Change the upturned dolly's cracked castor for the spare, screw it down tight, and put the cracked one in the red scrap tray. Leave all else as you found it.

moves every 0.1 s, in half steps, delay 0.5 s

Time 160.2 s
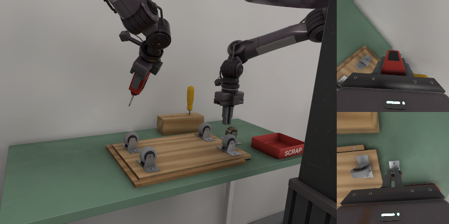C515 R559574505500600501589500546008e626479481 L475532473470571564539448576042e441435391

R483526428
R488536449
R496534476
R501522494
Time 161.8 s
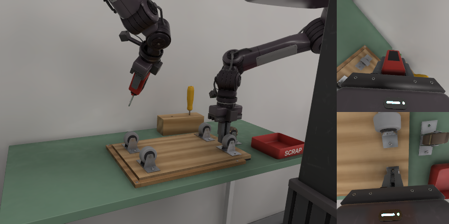C515 R550582472500600500589500546008e622488472 L475532473470571564539448576042e441435391

hold
hold
R502500500
R502502500
R502504498
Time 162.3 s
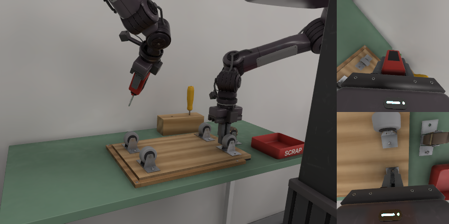C515 R550583472500600500589500546008e622488472 L475532473469571564539448576042e441435391

R502506498
R504508497
R504508499
R502506500
R502504498
hold
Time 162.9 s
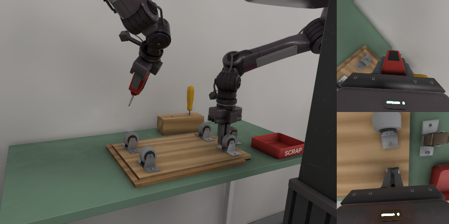C515 R550583472500600500589500546008e622488472 L475532473470571564539448576042e441435391

hold
R502498500
L504496497
hold
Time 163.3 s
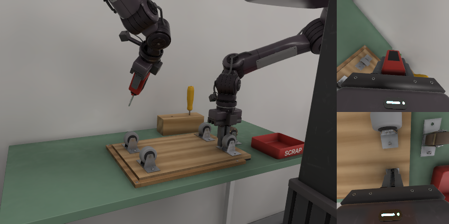C515 R550585472500600500589500546008e621488472 L475532473470571564539448576042e441435391

hold
R502498500500500500514
hold
hold
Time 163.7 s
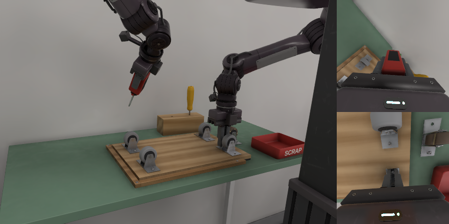C515 R550585472500600500589500546008e621488472 L475532473470571564539448576042e441435391

hold
hold
hold
R504494497
R504480497
